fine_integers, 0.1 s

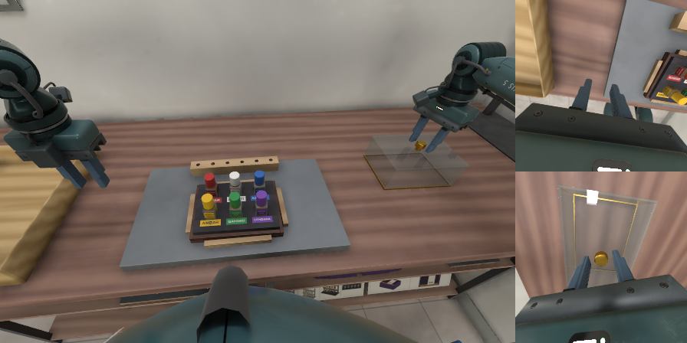R 538 -494 106, 1 0 -100, 95 32 1, 40. L 430 277 160, 1 0 -100, -6 -100 0, 34. Base. Camera 110 -9 477, 70 -7 -71, -10 -99 0
53845,-49375,10578,18292,25491,70,3988,42962,27744,16036,31398,-897,127,3396,0,0,0

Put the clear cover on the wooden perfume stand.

53863,-49327,10238,18293,25484,78,3988,42959,27762,16027,31397,-895,127,3396,-3,-4,0
